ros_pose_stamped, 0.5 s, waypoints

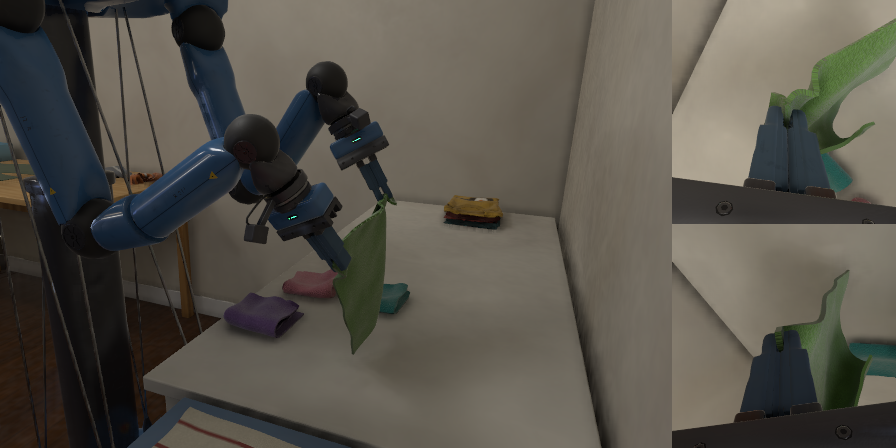R 576 -64 1029, 43 39 -82, -90 12 -42, 3. L 581 109 1100, 51 4 -86, -75 -46 -47, 5. Base. Camera 866 -692 1287, -41 87 -28, 90 43 2
right_pose: {position: {x: 0.5764, y: -0.0644, z: 1.0291}, orientation: {x: -0.665, y: 0.683, z: -0.012, w: 0.303}}
right_gripper: {position: 0.0032}
left_pose: {position: {x: 0.5806, y: 0.1093, z: 1.1004}, orientation: {x: -0.826, y: 0.496, z: -0.217, w: 0.156}}
left_gripper: {position: 0.0050}
base: {forward: 0.0000, left: 0.0000, turn_left: 0.000}

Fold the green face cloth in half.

right_pose: {position: {x: 0.5729, y: -0.0696, z: 1.0467}, orientation: {x: -0.685, y: 0.677, z: -0.070, w: 0.260}}
right_gripper: {position: 0.0002}
left_pose: {position: {x: 0.5791, y: 0.1124, z: 1.0840}, orientation: {x: -0.896, y: 0.362, z: -0.228, w: 0.118}}
left_gripper: {position: 0.0000}
base: {forward: 0.0001, left: -0.0001, turn_left: 0.000}
